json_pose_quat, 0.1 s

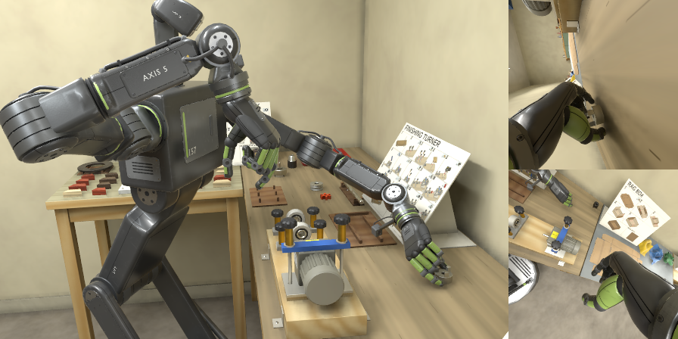R 386 -301 1168, -33 -10 -94, 90 27 -34, 26, tips 15 18 124, 15 75 126, 7 44 74, -10 40 66, -22 39 60. L 697 80 835, 78 -9 -63, 11 99 0, 36, tips 15 -11 124, 15 -82 125, 6 -44 74, -10 -40 66, -21 -39 60. Base. Camera 734 -949 1407, -43 85 -29, 90 44 -5
{"right": {"position": [0.386, -0.301, 1.168], "rotation": [0.103, -0.587, -0.791, 0.140], "gripper": 0.026, "thumb": [0.015, 0.018, 0.124], "index": [0.015, 0.075, 0.126], "middle": [0.007, 0.044, 0.074], "ring": [-0.010, 0.040, 0.066], "little": [-0.022, 0.039, 0.060]}, "left": {"position": [0.697, 0.080, 0.835], "rotation": [0.432, 0.050, 0.900, -0.024], "gripper": 0.036, "thumb": [0.015, -0.011, 0.124], "index": [0.015, -0.082, 0.125], "middle": [0.006, -0.044, 0.074], "ring": [-0.010, -0.040, 0.066], "little": [-0.021, -0.039, 0.060]}, "base": [0.000, 0.000, 0.000]}

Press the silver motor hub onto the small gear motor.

{"right": {"position": [0.386, -0.301, 1.169], "thumb": [0.015, 0.019, 0.124], "middle": [0.007, 0.044, 0.073], "ring": [-0.010, 0.040, 0.065], "little": [-0.021, 0.039, 0.060]}, "left": {"position": [0.697, 0.080, 0.834], "gripper": 0.037, "thumb": [0.015, -0.012, 0.124]}}
